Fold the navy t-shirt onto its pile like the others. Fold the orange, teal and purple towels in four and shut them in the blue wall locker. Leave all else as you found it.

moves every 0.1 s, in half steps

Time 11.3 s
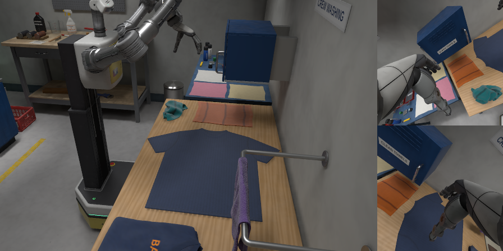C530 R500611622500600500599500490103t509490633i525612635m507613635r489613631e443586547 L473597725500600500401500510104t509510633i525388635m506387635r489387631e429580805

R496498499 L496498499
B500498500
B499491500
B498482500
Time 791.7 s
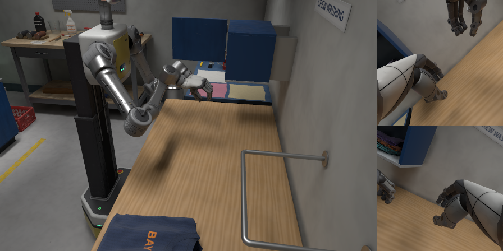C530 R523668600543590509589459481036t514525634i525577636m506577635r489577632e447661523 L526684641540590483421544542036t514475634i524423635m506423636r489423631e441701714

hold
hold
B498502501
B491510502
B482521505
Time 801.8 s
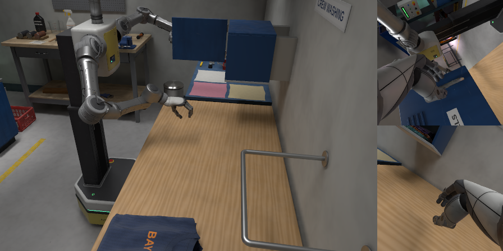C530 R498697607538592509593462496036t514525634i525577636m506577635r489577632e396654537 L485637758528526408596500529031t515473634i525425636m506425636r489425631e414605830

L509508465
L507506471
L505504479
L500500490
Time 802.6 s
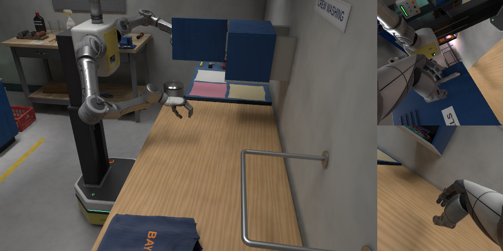C530 R498697607538592509593462496036t514525634i525577636m506577635r489577632e396654537 L487638752528526408596500530031t515473634i525425636m506425636r489425631e418609829

Lt501496501i500506500m500506500r500504500
Lt501495501m500506500r500504500
Lt501494500i500506500m500506500r500504500
Lt501494500i500506500m500506500r500504500
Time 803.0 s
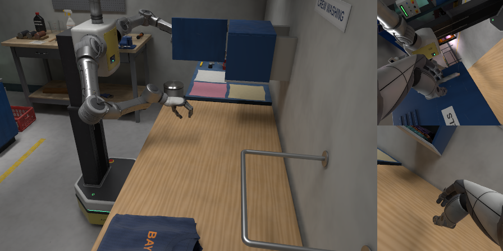C530 R498697607538592509593462496036t514525634i525577636m506577635r489577632e396654537 L487638752528526408596500530017t516466635i525433636m506433636r489430631e418609829

Lt501494500i500506500m500506500r500504500
Lt501494500i500506500m500506500r500504500
Lt501494500i500506500m500506500r500504500
Lt501494500i500506500m500506500r500504500
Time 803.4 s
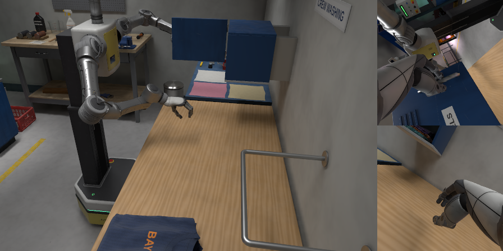C530 R498697607538592509593462496036t514525634i525577636m506577635r489577632e396654537 L487638752528526408596500530003t517459635i525440636m506441636r489436631e418609829

Lt501494499i500506499m500505499r500504500
Lt501495498r500506500
Lt502483493i498510496m500505497r500508500
Lt503472487i496515493m500507496r500510500
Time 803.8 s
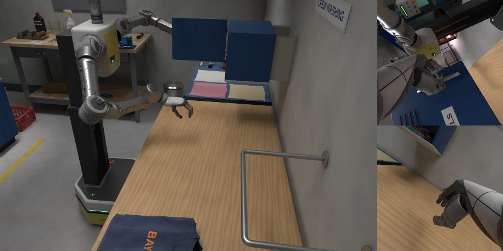C530 R498697607538592509593462496036t514525634i525577636m506577635r489577632e396654537 L487638752529526408596500530000t518455634i525444635m506446634r489443631e418609829

Lt504468484i496518491m500508495
L494498499t503470485
Lt503470485m499506497
Lt503471485
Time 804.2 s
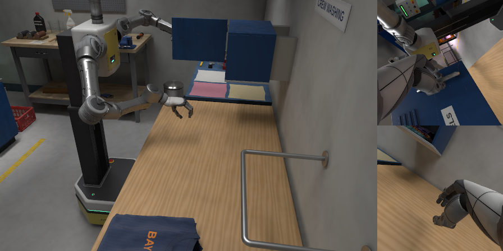C530 R498697607538592509593462496036t514525634i525577636m506577635r489577632e395654537 L488638751529526408596500530000t518453633i523444635m506448633r489449631e418609829

L492498498t503470485
L491498494t503470485
L489498487500498500500t503471485
L487498476500496500500t503471485
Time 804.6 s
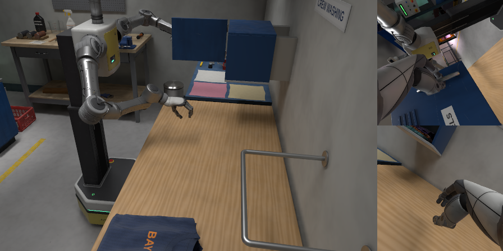C530 R498697607538592509593462496036t514525634i525577636m506577635r489577632e395654537 L487639749529526408595500531000t518453633i523444635m506449633r489449631e418609829

L486498466500494500500t503471485
L484498459500494500500t503471485
L485498453500492500500t503471485
L486498449500492498500t503471485
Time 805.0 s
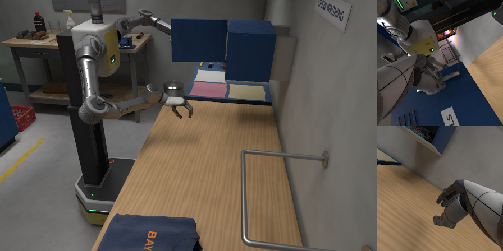C530 R498697607538592509593462496036t514525634i525577636m506577635r489577632e396654537 L486638740534526410593500536000t518453633i523443635m506449633r489449631e417608829

L486498449500492498500t503471485
L488498450500490500500t503471485
L490498448498490500500t503471485
L492498449498492500500t503471485e515510498
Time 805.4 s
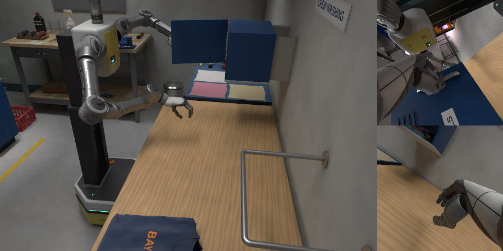C530 R498697607538592509593462496036t514525634i525577636m506577635r489577632e396654537 L485639730540526412591500542000t518453633i523443635m506449633r489449631e417610829

L495498447500492500500t503471485
L495498447500492500500t503471485
L497498448500492500500t503471485
L499498448500492500500t503471485
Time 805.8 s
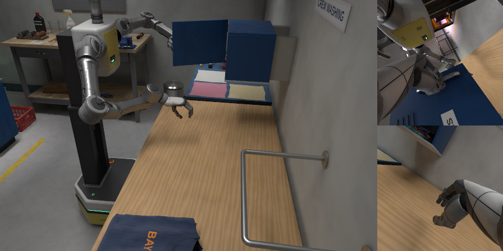C530 R498697607538592509593462496036t514525634i525577636m506577635r489577632e396654537 L486639719545526415588500547000t518453633i523443635m506449633r489449631e421613828

L501496449500492500500t503471485
L503498447500490500500t503471485
L503498447500490500500t503471485
L504498450500492500500t503471485
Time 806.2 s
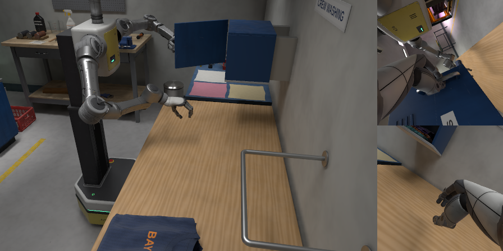C530 R498697607538592509593462496036t514525634i525577636m506577635r489577632e396654537 L489639708551526418585500553000t518453633i523443635m506449633r489449631e427617825

L506498450500492500500t503471485
L509498449500492498500t503471485
L511496449500492498500t503471485
L512496452500492500500t503471485
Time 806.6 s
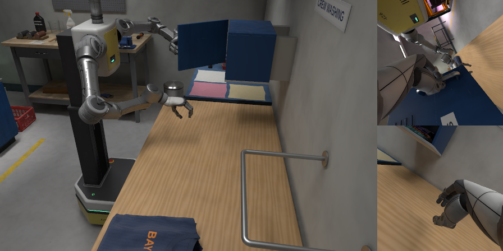C530 R498697607538592509593462496036t514525634i525577636m506577635r489577632e395654537 L493639698556526421581500558000t518452633i523443635m506449633r489449631e434621821

L512498452500492500500t503471485
L514498452500490500500t503471485
L516496452500490500500t503471485
L518496453500492500500t503471485
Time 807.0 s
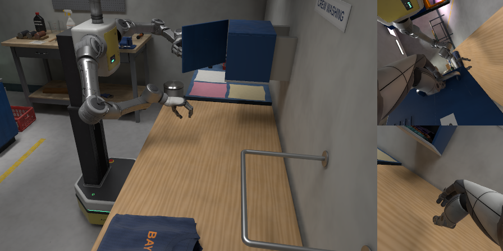C530 R498697607538592509593462496036t514525634i525577636m506577635r489577632e395654537 L498639689561526425577500564000t518452633i523443635m506449633r489449631e442623816

L520498453500492500500t503471485
L521498456500492500500t503471485
L523498456500492500500t503471485
L525498457500490498500t503471485
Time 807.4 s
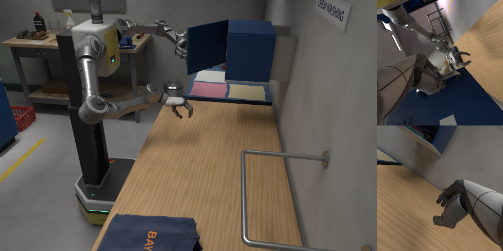C530 R498697607538592509593462496036t514525634i525577636m506577635r489577632e395654537 L504639680566526429573500568000t518452633i523443635m506449633r489449631e450623809

L527498459500490498500t503471485
L527498459500492500500t503472485
L528498462500492500500t503472485
L530498462500492500500t503472485
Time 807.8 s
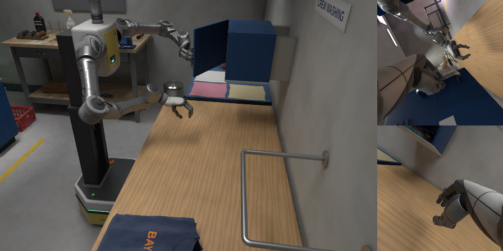C530 R498697607538592509593462496036t514525634i525577636m506577635r489577632e395654537 L512639672570526433569500572000t518452633i523443635m506449633r489449631e458623802

L532496463500490500500t503472485
L533496465500490500500t503472485
L533498465500490500500t503472485
L535498468500492500500t503472486i498519491
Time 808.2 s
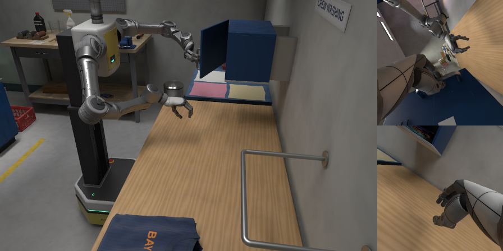C530 R498697606538592509593462496036t514525634i525577636m506577635r489577632e395654537 L520639665574526438564500577000t518452633i523443635m506449633r489449631e464622794

L536498470500492500500t503472486
L538498470500490498500t503473485
L538498472500490498500t503473486
L537498474500492500500t503474486
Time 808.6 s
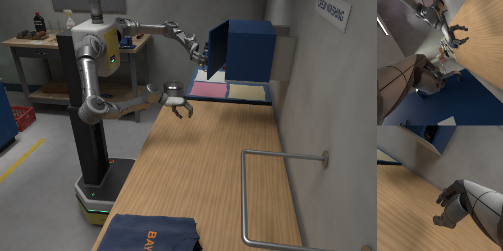C530 R498697606538592509593462496036t514525634i525577636m506577635r489577632e395654537 L529638660578526443559500581000t519450632i527444635m506449633r489449631e469621787

L534498478500492500500t503474486
L532498481500492500500t503474486
L522498485500494500500t503474486
L513498491t503474486
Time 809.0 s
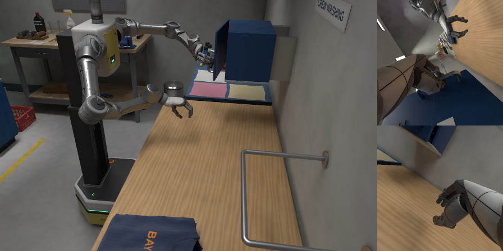C530 R498697606538592509593462496036t514525634i525577636m506577635r489577632e395654537 L536639657580526447555500583000t519450632i527444635m506449633r489449631e472620782

L503498495t503474486
Lt503474486
Lt503474486
R498498500 Lt503474486
Lt503474486
L499498498500498500500t503474486i494519491
L503498495t504474486
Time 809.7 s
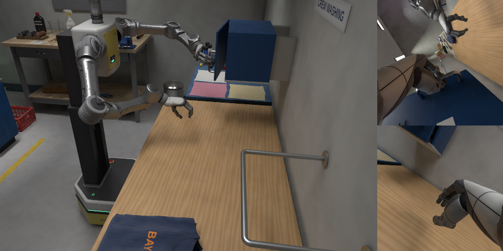C530 R498697606538592510593462496036t514525634i525577636m506577635r489577632e395654537 L537639656581526447555500584000t519450632i526443635m506449633r489449631e473620781

L510498492500498500500t504474487
L515498489500496498500t503474486
L519498490500496498500t503474486
L519498490500496500500t503473486
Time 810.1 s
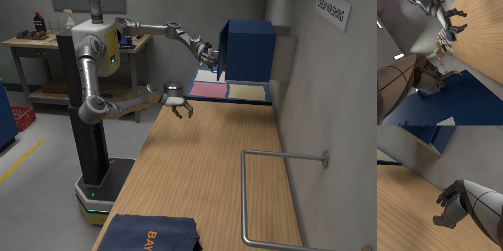C530 R498697606538592509593462496036t514525634i525577636m506577635r489577632e395654537 L541638655582526449553500585000t519450632i524442636m506449633r489449631e474620778

L519498490500494500500t503474486
L516498492500494500500t503474486
L514498493500496500500t503473486
L510498494500496500500t503473486
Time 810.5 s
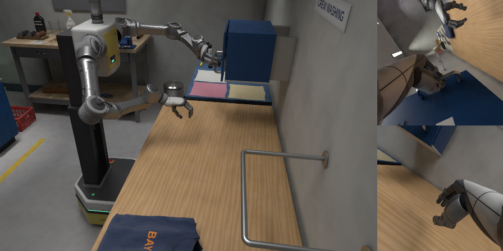C530 R498697606538592510593462496036t514525634i525577636m506577635r489577632e395654537 L546639654584526452550500587000t519450632i524442636m506449633r489449631e476620775

L505498495500496500500t503473486
L501496496500496500500t503473486
L500496498t503473486
Lt503473486
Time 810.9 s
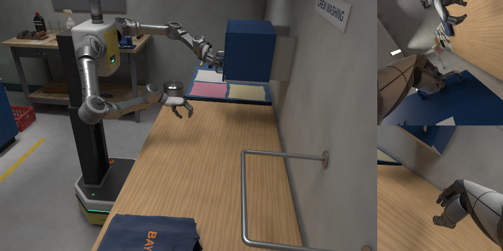C530 R498697606538592510593462496036t514525634i525577636m506577635r489577632e395654537 L548638653585526454548500588000t519450632i524442636m506449633r489449631e476620773

Lt503473486
Lt503473486
Lt503473486
Lt502478488i498517492m500502499r500497501
Lt499496497i500504497m501492501r500493501
Lt496518502i500493499m501482503r500483501
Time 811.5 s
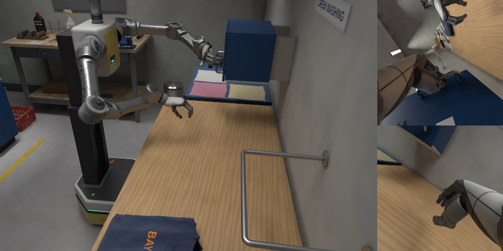C530 R498697606538592510593462496036t514525634i525577636m506577635r489577632e395654537 L548638653585526454548500588000t519450632i526442635m506447633r489446632e476620773

L496498499t496523502i501484500m501476503r500478500
Lt496523502i501488500m500483501
Lt497516501i500489501m500492500
Lt498513501r500497500
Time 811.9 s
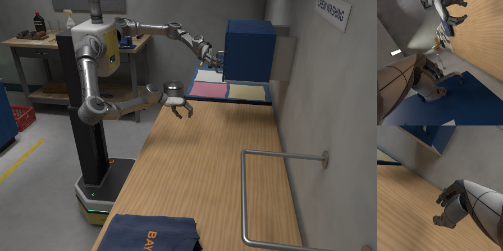C530 R498697606538592510593462496036t514525634i525577636m506577635r489577632e395654537 L547638652585526454548500588026t516468633i526428635m507425635r489425632e476619773

Lt498512501m500499500
Lt498512501
Lt498512502
Lt498512502
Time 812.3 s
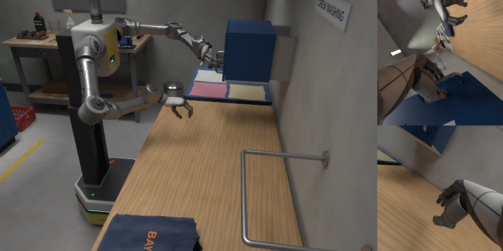C530 R498697606538592510593462496036t514525634i525577636m506577635r489577632e395654537 L547638652585526454548500588031t515472633i525425636m507424635r489424632e476619773

Lt498512502
L504498507t498513502
L502498507
L502498509
L502498509
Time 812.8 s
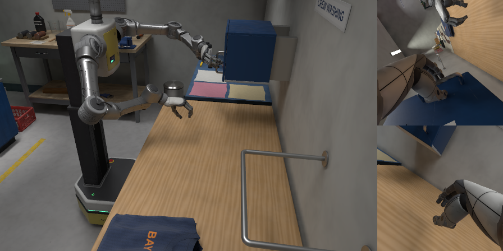C530 R498697606538592510593462496036t514525634i525577636m506577635r489577632e395654537 L546638653585526454548500588034t514475634i525425636m507424635r489424632e476619774

L502498509t498511501
L500498506t498510501
L499498506t498509501
L499496506t499507501
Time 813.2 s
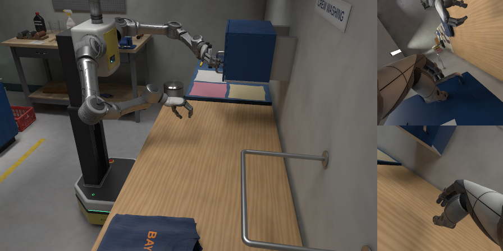C530 R498697606538592510593462496036t514525634i525577636m506577635r489577632e395654537 L546638653585526454548500588038t514478635i525425636m507424635r489424632e476619775

L499496506t499505501
L499496506t499503500
L494496507t500502500
L487494509t500501500
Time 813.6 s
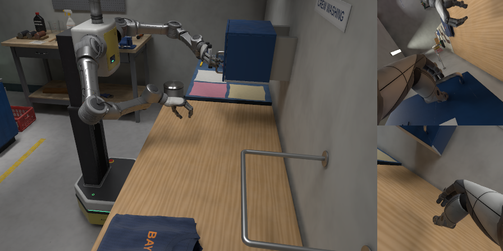C530 R498697606538592510593462496036t514525634i525577636m506577635r489577632e395654537 L545638654585526454547500588041t513481635i525425636m507424635r489424632e476618775

L476492515t501496500
L459486523t501494499
L446480528t501494499
L436476533
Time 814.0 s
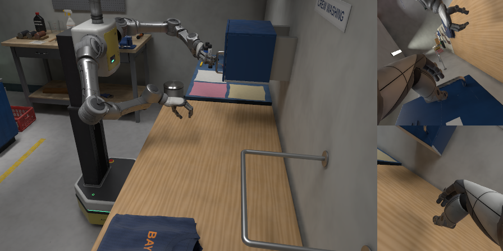C530 R498697606538592510593462496036t514525634i525577636m506577635r489577632e395654537 L538635658585526454547500588035t514476634i525425636m507424635r489424632e473614782

L437480536498496501500
R498498501 L448488534494492507500
L457496531493486513500
L464498530489482518500
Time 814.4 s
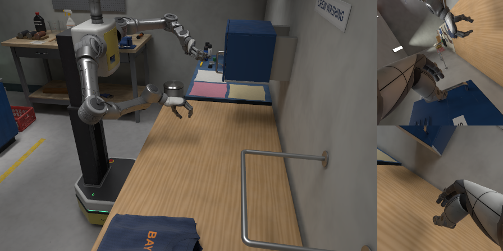C530 R498697606538592510593462496036t514525634i525577636m506577635r489577632e395654537 L526633665586528458542505591034t514475634i525425636m507424635r489424632e468609790

L466500531484478521500
L467504531484476521500
L469506532484476521500
L470508530484476521500
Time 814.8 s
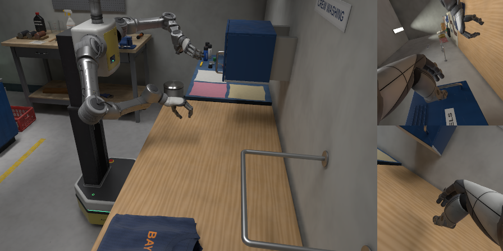C530 R498697606538592510593462496036t514525634i525577636m506577635r489577632e395654537 L520634672587538470524521595034t514475634i525425636m507424635r489424632e464608796

L472510530484476521500
L474512531486476521500
L476516531487478519500
L476520531485476519500
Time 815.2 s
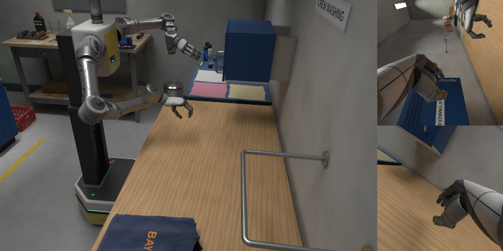C530 R498697606538592510593462496036t514525634i525577636m506577635r489577632e395654537 L514638679585549480503533594034t514475634i525425636m507424635r489424632e462611799

L478522530484476521500
L478524530484476521500
L480528530484476521500
L482532531486476521500
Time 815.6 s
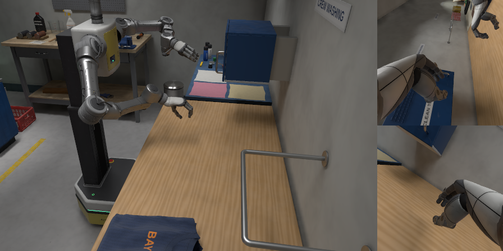C530 R498697606538592510593462496036t514525634i525577636m506577635r489577632e395654537 L510644686579560488481543588034t514475634i525425636m507424635r489424632e459617802

L484538531486476521500
L486540532485476519500
L488544532485476519500e488530507
L488548532486476521500e488528507
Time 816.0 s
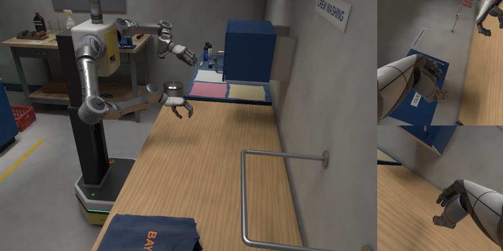C530 R498697606538592510593462496036t514525634i525577636m506577635r489577632e395654537 L507653692570571494459548578034t514475634i525425636m507424635r489424632e456624803

L492552531486476521500e486534507
L494554532486476521500
L496560532486476521500
L496566532484476521500
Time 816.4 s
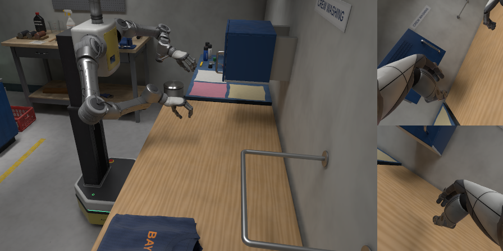C530 R498697606538592510593462496036t514525634i525577636m506577635r489577632e395654537 L506666699558581497438547563034t514475634i525425636m507424635r489424632e452632805

L497566530485478519500
L499562529488480516500e480532507
L500550523491484512500
L500532515494490509500
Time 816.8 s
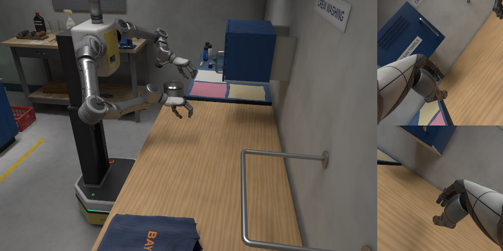C530 R498697606538592510593462496036t514525634i525577636m506577635r489577632e395654537 L505679705548587496424544549034t514475634i525425636m507424635r489424632e447640807

L498516508499496506500
L497506503500498502500
hold
hold
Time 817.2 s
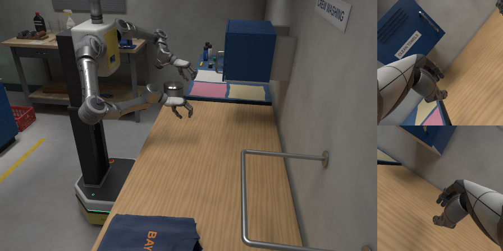C530 R498697606538592510593462496036t514525634i525577636m506577635r489577632e395654537 L505682706546589496422542546034t514475634i525425636m507424635r489424632e446641807

hold
hold
hold
L500498502
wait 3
Rt499496500i500504500m500504500r500504500 L498500501t500503500i500496500m500497500r500496500
R496498501t499492500i500507500m500507500r500507500 L496502501t499506500i500493500m500493500r500493500
R492498500498500501500t498490500i500510500m500510500r500510500 L493506502500498502500t499509500i500490500m500490501r500490500
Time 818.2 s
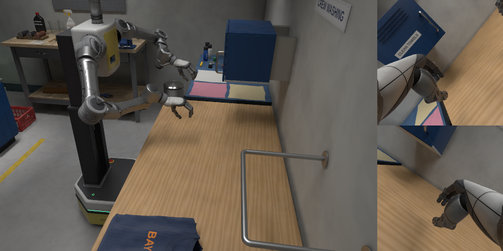C530 R497697606538592509593462496046t514520634i525582636m506582635r489583632e395654537 L505682706546589497422542546043t514479634i525420636m507420635r489419632e446641807

R488498499t498489500i500510500m500511500r500511500 L491510504499498504500t498511500i500489500m500489501r500489499
R486498499t498489500i500511500m500511500r500511500 L490512506499498504500t498511500i500489500m500489500r500489499
R484498498500498500500t498489500i500511500m500511500r500511500 L488514505499496504500t498511500i500489500m500489500r500489500
R484498498500498502500t498489500i500511500m500511500r500511500 L488514505499496506500t498511499i500489499m500489499r500489500
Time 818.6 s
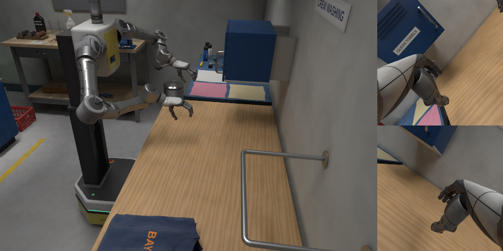C530 R495697606537593509593463497074t511506634i525596636m506596636r489597632e394653536 L503686707543590497420540544071t512492634i525405636m507405636r489405631e445642807

R486498499498498501500t498489500i500511500m500511500r500511500 L489514503497498505500t498511500i500489500m500489500r500489500
R486498499t498489500i500510500m500511500r500511499 L491514504497498503500t498511500i500489500m500489500r500489500
R485498500t498490499i500509499m500511499r500510499e499490496 L490516506499496504500t498511500i500492500m500489500r500491500
R485498500500500502500t499493499i500505500m500508500r500508500e500488494 L488514505499496506500t499509499i500493500m500491500r500492500
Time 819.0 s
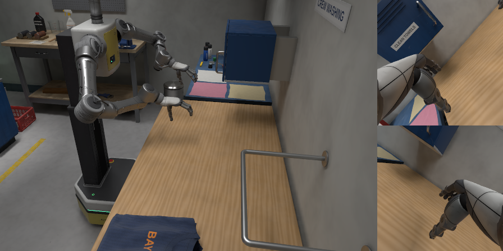C530 R492697605536593508593464498101t509492634i525609635m506610635r489611631e392651535 L501689708540592496417538542099t509507634i525392636m507391636r489391631e444644808

R484498498i500504499r500504500 L489514503i500495499r500494500
R484498498498498501500m500501500 L489514503499498504500
R485498500498498501500 L488516505499496506500e500502500
R485500500 L490514506
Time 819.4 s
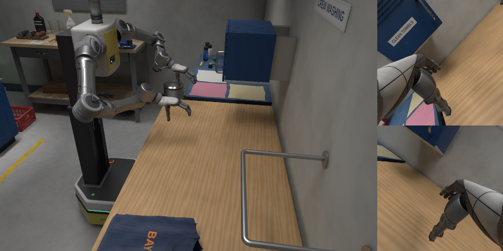C530 R489697605535593507594465500103t509490633i525612635m506612635r489613631e391649534 L499693709537593496415535539104t509510633i525388635m507388636r488386631e443645808

R488498499 L493510504499498504500
R492498500 L493506502
R494498500500500502500 L495504503498498501500
hold
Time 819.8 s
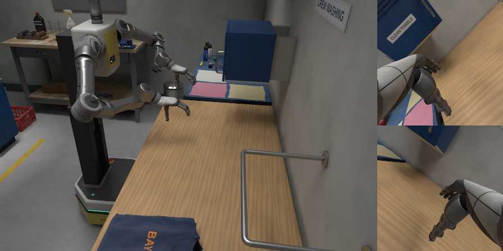C530 R488697605534594507594466500103t509490633i525612635m506612635r489613631e390649533 L498694710535594496414534538104t509510633i525388635m507388636r488386631e442646808

R498498500 L498498501500500500500
L498498500
hold
hold
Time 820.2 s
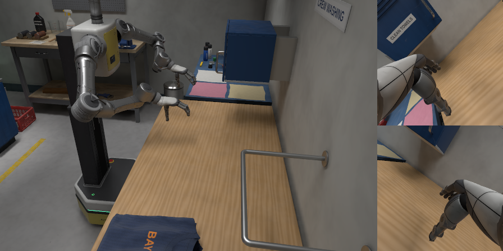C530 R488697605534594507594466500103t509490633i525612635m506612635r489613631e390649533 L498694709535594496414534538104t509510633i525388635m507388636r488386631e442646808

hold
hold
hold
hold
